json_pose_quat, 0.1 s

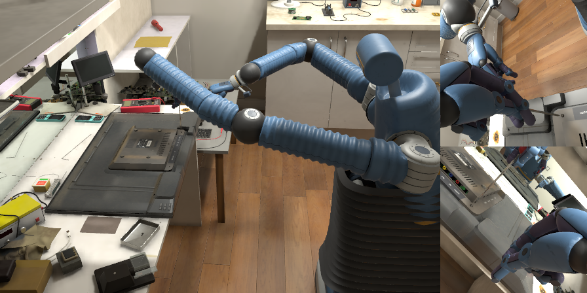R 772 -269 87, 34 5 -94, 93 13 35, 1, tips 17 30 144, 15 57 142, 6 34 82, -9 31 70. L 906 -145 179, 11 -14 -98, 86 51 2, 0, tips 16 -51 142, 24 -37 140, 5 -46 143, -9 -36 58. Camera 533 1428 952, 10 -85 -52, -99 -10 -3
{"right": {"position": [0.772, -0.269, 0.087], "rotation": [0.115, 0.644, 0.744, 0.133], "gripper": 0.001, "thumb": [0.017, 0.030, 0.144], "index": [0.015, 0.057, 0.142], "middle": [0.006, 0.034, 0.082], "ring": [-0.009, 0.031, 0.070]}, "left": {"position": [0.906, -0.145, 0.179], "rotation": [0.082, 0.493, 0.865, -0.036], "gripper": 0.000, "thumb": [0.016, -0.051, 0.142], "index": [0.024, -0.037, 0.140], "middle": [0.005, -0.046, 0.143], "ring": [-0.009, -0.036, 0.058]}}

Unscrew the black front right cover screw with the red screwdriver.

{"right": {"thumb": [0.015, 0.026, 0.144], "middle": [0.007, 0.035, 0.082]}, "left": {"position": [0.906, -0.144, 0.176], "thumb": [0.018, -0.075, 0.133], "index": [0.018, -0.027, 0.134], "middle": [0.005, -0.026, 0.132]}}
